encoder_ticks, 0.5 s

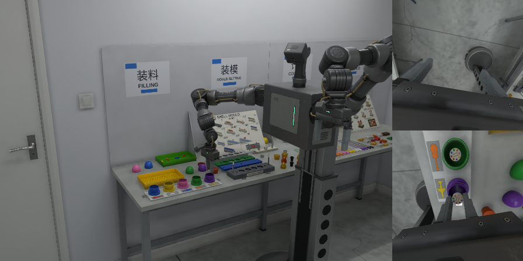R joints 84 49 -113 125 -69 -19 -28, 379 -310 878, 1 0 -100, 20 -98 0, 25. L joints 0 138 4 108 -75 46 116, 354 523 1287, 0 0 -100, 0 -100 0, 110. Torso joints 803. Base. Camera 1245 1356 1660, -41 -87 -28, -91 43 0
3002,2600,765,3467,1262,1832,1727,25,2044,3614,2096,3275,1200,2569,3373,110,803,0,0,2048

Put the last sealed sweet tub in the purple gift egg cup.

3001,2599,765,3462,1262,1836,1724,23,2038,3615,2097,3270,1201,2570,3372,110,803,1,0,2048
